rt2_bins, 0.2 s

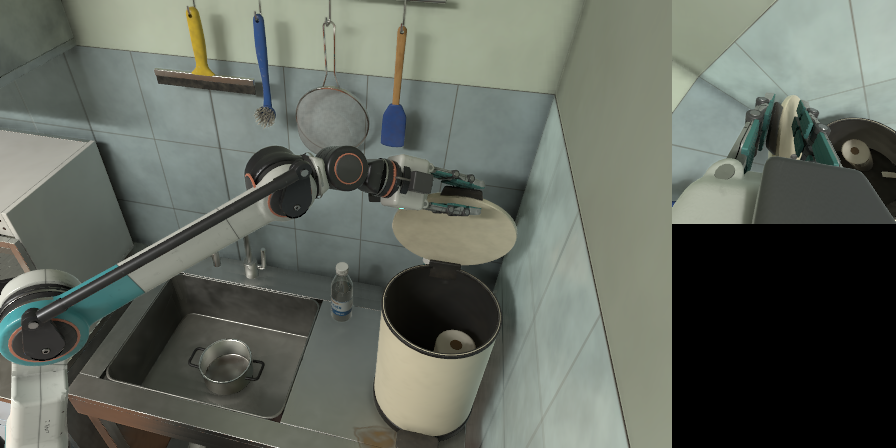R 814 -334 603, 78 -50 -38, -59 -35 -73, 35. Camera 153 -650 1130, 55 53 -65, 70 -72 0

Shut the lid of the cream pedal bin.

0 107 115 120 143 131 143 182
